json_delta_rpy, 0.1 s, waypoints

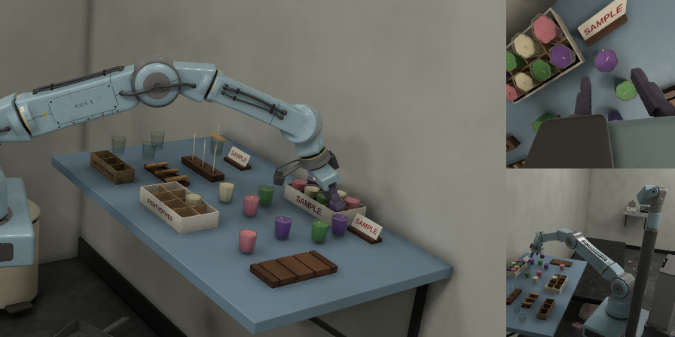R 830 -151 92, 47 -2 -88, -4 -100 0, 53. Base. Camera 20 -1760 806, 34 87 -35, 94 -32 11

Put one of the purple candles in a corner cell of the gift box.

{"arm": {"position": {"x": 10.8, "y": -4.2, "z": -12.4}, "rotation": {"roll": 0.1, "pitch": -0.2, "yaw": 0.2}}, "base": {"forward": -0.1, "left": 0.0, "turn_left": 0.0}}
